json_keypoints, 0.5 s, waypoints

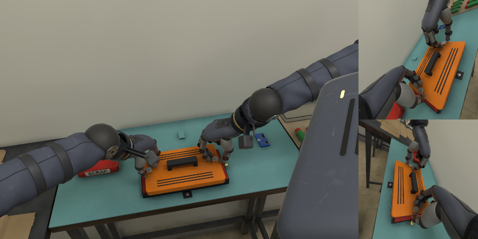R 445 -43 51, -1 0 -100, 70 71 -1, 22, tips 15 28 124, 24 65 125, 6 66 125, -10 40 66, -21 39 60. L 487 138 51, 0 0 -100, -69 73 0, 23, tips 15 -28 125, 24 -66 126, 6 -66 126, -10 -40 66, -22 -39 60. Base. Camera 19 194 608, 72 -24 -65, -36 -93 -6
{"right": {"points": [446.2, -42.5, 171.3, 430.4, -58.1, 51.4, 460.1, -27.9, 51.1], "thumb": [14.8, 28.2, 124.4], "index": [24.0, 65.3, 125.3], "middle": [5.9, 65.8, 125.1], "ring": [-9.7, 40.2, 65.7], "little": [-21.0, 38.8, 59.6]}, "left": {"points": [487.2, 138.9, 171.0, 472.5, 153.8, 51.0, 501.8, 123.0, 51.1], "thumb": [14.7, -28.1, 124.9], "index": [23.8, -65.7, 125.5], "middle": [6.2, -65.7, 125.6], "ring": [-9.8, -40.1, 65.9], "little": [-21.6, -38.8, 59.9]}, "base": [0.0, 0.0, 0.000]}

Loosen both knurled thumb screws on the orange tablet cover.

{"right": {"points": [447.4, -42.5, 171.3, 425.6, -42.8, 51.4, 467.8, -42.0, 51.2], "thumb": [14.7, 28.3, 124.4], "index": [23.5, 65.5, 125.3], "middle": [5.8, 65.8, 125.1], "ring": [-9.8, 40.4, 65.3], "little": [-20.8, 38.8, 59.6]}, "left": {"points": [487.8, 138.2, 170.6, 487.9, 159.7, 50.6, 487.3, 116.8, 50.6], "thumb": [14.8, -28.2, 124.9], "index": [23.7, -65.3, 125.5], "middle": [6.1, -65.6, 125.6], "little": [-21.2, -39.3, 59.6]}}
